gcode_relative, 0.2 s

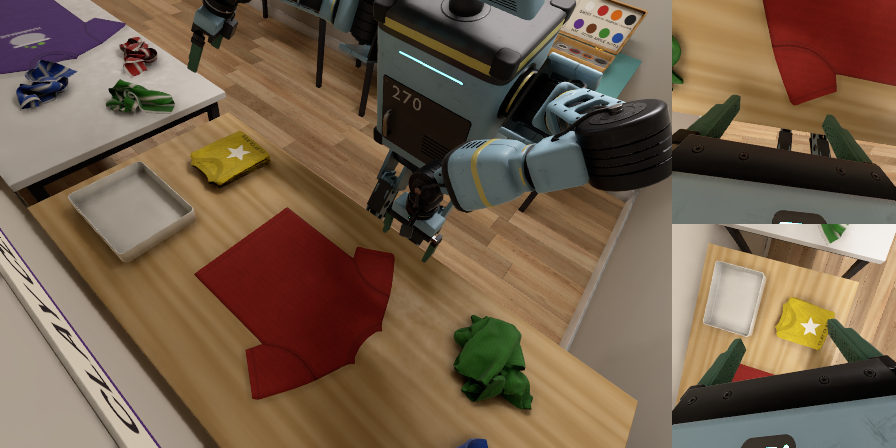R 434 -426 401, 21 -37 -91, -86 -51 1, 110. L 324 171 149, 0 0 -100, 0 -100 0, 110. Base. Camera 862 352 844, -50 -38 -78, -69 72 10

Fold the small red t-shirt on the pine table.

M100 (base) 10.1 -20.8 0.0
